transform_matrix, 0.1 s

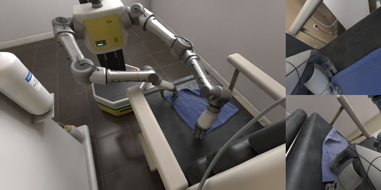R 573 271 559, 24 3 -97, 38 92 12, 37, tips 14 21 134, 25 74 135, 6 74 135, -11 75 131. L 842 330 558, 18 8 -98, -45 89 -1, 34, tips 15 -26 134, 25 -78 135, 6 -75 135, -11 -75 131. Camera 1044 -32 1299, -59 16 -79, 32 94 -5
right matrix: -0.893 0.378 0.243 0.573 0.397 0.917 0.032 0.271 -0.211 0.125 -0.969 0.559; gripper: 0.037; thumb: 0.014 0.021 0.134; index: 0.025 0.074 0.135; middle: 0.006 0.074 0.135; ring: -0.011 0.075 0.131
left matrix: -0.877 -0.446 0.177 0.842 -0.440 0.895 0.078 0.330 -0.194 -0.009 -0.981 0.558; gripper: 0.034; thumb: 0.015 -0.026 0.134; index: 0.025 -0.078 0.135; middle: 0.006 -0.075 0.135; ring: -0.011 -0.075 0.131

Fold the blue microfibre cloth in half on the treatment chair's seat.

right matrix: -0.892 0.378 0.246 0.575 0.400 0.915 0.046 0.275 -0.208 0.140 -0.968 0.551; gripper: 0.021; thumb: 0.014 0.024 0.134; index: 0.025 0.069 0.135; middle: 0.006 0.069 0.135; ring: -0.011 0.070 0.131
left matrix: -0.879 -0.445 0.170 0.839 -0.437 0.895 0.085 0.335 -0.190 0.001 -0.982 0.552; gripper: 0.027; thumb: 0.016 -0.030 0.134; index: 0.025 -0.073 0.135; middle: 0.006 -0.071 0.135; ring: -0.011 -0.070 0.131
